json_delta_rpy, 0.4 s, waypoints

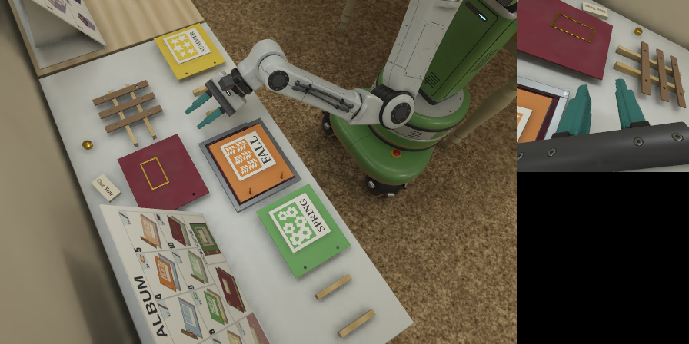R 926 -52 72, 84 -7 -54, 25 -83 50, 34. Base. Camera 1069 420 773, -26 -34 -90, -87 50 6

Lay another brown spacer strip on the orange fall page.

{"arm": {"position": {"x": 94.7, "y": -79.4, "z": -3.4}, "rotation": {"roll": 22.0, "pitch": 6.8, "yaw": -11.4}}, "base": {"forward": 0.0, "left": -0.2, "turn_left": 0.0}}
